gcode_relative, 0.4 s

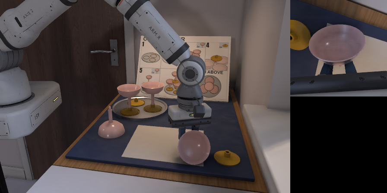R 663 -134 34, 0 -1 -100, -97 -22 0, 24. Camera 582 -761 422, -6 93 -35, 100 6 -2

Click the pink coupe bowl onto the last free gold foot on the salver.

G91 G1 X0.2 Y-0.2 Z0.3 A0.2 B0.1 C0.0 S6.9
